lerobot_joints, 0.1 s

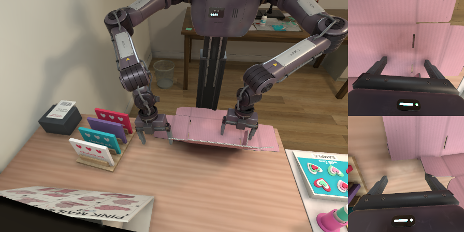R joints 70 42 -83 71 -68 -6 117, 578 -240 886, 12 17 -98, 4 98 17, 104. L joints 76 22 -99 80 -72 -12 139, 494 85 865, 3 0 -100, 14 99 0, 104. Torso joints 805. Base. Camera 1036 -109 1498, -70 -9 -71, -11 99 -2
{"right_j1.pos": 69.7, "right_j2.pos": 42.1, "right_j3.pos": -83.5, "right_j4.pos": 70.6, "right_j5.pos": -67.5, "right_j6.pos": -6.0, "right_j7.pos": 117.4, "right_grip.pos": 95, "left_j1.pos": 75.7, "left_j2.pos": 22.4, "left_j3.pos": -99.2, "left_j4.pos": 80.1, "left_j5.pos": -72.2, "left_j6.pos": -11.7, "left_j7.pos": 138.9, "left_grip.pos": 94, "t1.pos": 805.2, "forward.pos": 0.0, "left.pos": 0.0, "turn_left.pos": 0.0}

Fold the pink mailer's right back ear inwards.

{"right_j1.pos": 67.7, "right_j2.pos": 45.3, "right_j3.pos": -83.5, "right_j4.pos": 80.2, "right_j5.pos": -67.2, "right_j6.pos": -10.9, "right_j7.pos": 121.6, "right_grip.pos": 95, "left_j1.pos": 74.8, "left_j2.pos": 22.1, "left_j3.pos": -99.9, "left_j4.pos": 79.1, "left_j5.pos": -70.7, "left_j6.pos": -12.3, "left_j7.pos": 138.2, "left_grip.pos": 94, "t1.pos": 803.9, "forward.pos": -0.1, "left.pos": 0.0, "turn_left.pos": 0.0}
